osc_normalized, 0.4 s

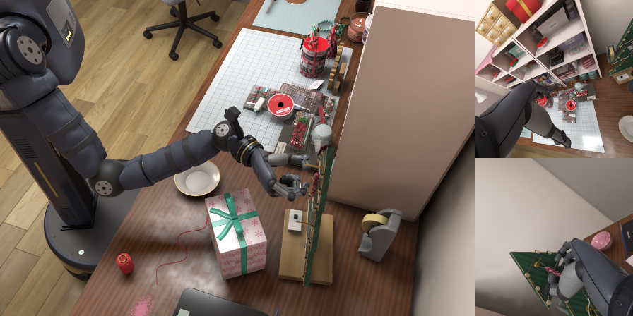R 672 -483 311, 97 -24 9, -24 -97 -7, 15, tips 17 26 106, 17 68 107, 6 44 71, -10 41 61, -21 39 56. L 503 -93 502, 0 0 -100, -100 0 0, 96, tips 15 12 123, 21 -106 124, 4 -106 125, -13 -107 122, -28 -104 102. Camera 493 -966 1010, 4 62 -79, 100 -8 -2

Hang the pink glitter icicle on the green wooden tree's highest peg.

[-0.066, 0.018, 0.005, 0.000, 0.000, 0.000, 0.69, 0.000, 0.000, 0.000, 0.000, 0.000, 0.000, 0.000, -0.006, 0.009, 0.001, 0.002, 0.024, 0.002, -0.001, 0.009, 0.000, 0.000, 0.000, 0.000, 0.000, 0.000, -1.00, 0.000, 0.000, 0.000, 0.000, 0.000, 0.000, 0.000, 0.000, 0.000, 0.000, 0.000, 0.000, 0.000, 0.000, 0.000]
